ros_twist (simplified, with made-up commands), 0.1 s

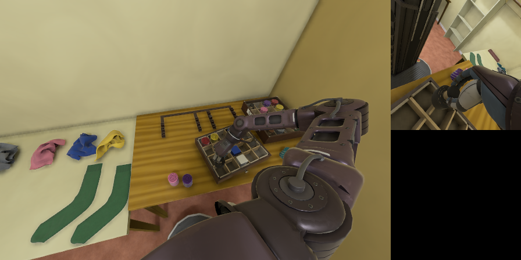R 296 -297 970, 0 0 -100, -6 100 0, 24, tips 13 22 104, 20 58 105, 6 59 105, -9 35 47, -18 35 43. Base. Camera 114 -43 1546, 54 -32 -78, -52 -85 0

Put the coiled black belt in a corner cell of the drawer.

twist: {linear: {x: -0.039, y: -0.008, z: -0.051}, angular: {x: 0.02, y: 0.00, z: 0.13}}
gripper: {position: 0.009}
thumb: {thumb_x: 0.000, thumb_y: 0.000, thumb_z: 0.000}
index: {index_x: 0.000, index_y: 0.000, index_z: 0.000}
middle: {middle_x: 0.000, middle_y: 0.000, middle_z: 0.000}
ring: {ring_x: 0.000, ring_y: 0.000, ring_z: 0.000}
little: {little_x: 0.000, little_y: 0.000, little_z: 0.000}
cmd_vel: {linear: {x: 0.000, y: 0.000}, angular: {z: 0.00}}
